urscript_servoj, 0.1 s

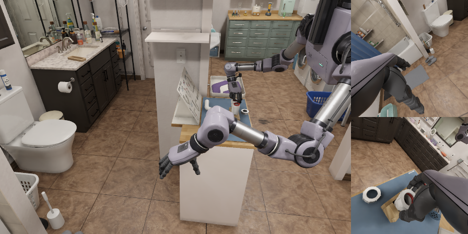R joints 4 40 74 72 -102 -122, 313 -479 129, 0 1 -100, -39 92 0, 62, tips 14 8 124, 24 85 125, 5 85 125, -11 41 66, -27 37 59. L joints 25 25 92 25 -79 1, 592 425 331, 0 0 -100, -100 0 0, 96, tips 15 12 123, 26 -105 124, 5 -106 125, -16 -106 122, -40 -102 103. Torso joints 780. Base. Camera 522 996 919, 12 -83 -54, -99 -14 -2
servoj([0.0640, 0.7049, 1.2962, 1.2592, -1.7827, -2.1346]) # right
rq_move(91) # right
set_thumb([0.014, 0.008, 0.124]) # right
set_index([0.024, 0.085, 0.125]) # right
set_middle([0.005, 0.085, 0.125]) # right
set_ring([-0.011, 0.041, 0.066]) # right
set_little([-0.027, 0.037, 0.059]) # right
servoj([0.4335, 0.4357, 1.6015, 0.4324, -1.3865, 0.0129]) # left
rq_move(0) # left
set_thumb([0.015, 0.012, 0.123]) # left
set_index([0.026, -0.105, 0.124]) # left
set_middle([0.005, -0.106, 0.125]) # left
set_ring([-0.016, -0.106, 0.122]) # left
set_little([-0.040, -0.102, 0.103]) # left
set_torso([0.780])
set_base([0.000, 0.000, 0.0000])

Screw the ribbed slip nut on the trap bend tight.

servoj([0.0667, 0.7026, 1.2948, 1.2552, -1.7871, -2.1293]) # right
rq_move(101) # right
set_thumb([0.015, 0.011, 0.124]) # right
set_index([0.024, 0.082, 0.125]) # right
set_middle([0.005, 0.082, 0.125]) # right
set_ring([-0.012, 0.040, 0.066]) # right
servoj([0.4338, 0.4363, 1.6012, 0.4337, -1.3864, 0.0131]) # left
set_base([0.000, 0.000, -0.0001])
